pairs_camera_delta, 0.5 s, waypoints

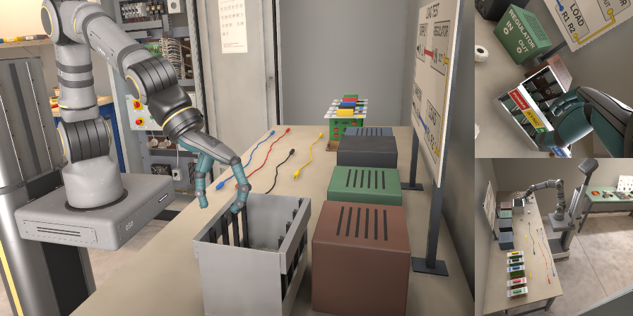R -26 68 559, 1 99 12, 93 4 -36, 42, tips 13 12 105, 18 66 106, 4 67 105. Base. Camera 372, -7 -95 -31

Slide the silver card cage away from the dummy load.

position x=+0 y=+24 z=+3 rotation rx=+0.1 ry=+0.0 rz=+0.5 grip=-6 thumb thumb_x=+0 thumb_y=+3 thumb_z=+0 index index_x=+0 index_y=-3 index_z=+0 middle middle_x=+0 middle_y=-3 middle_z=+0 | base forward=+0 left=+0 turn_left=+0.0
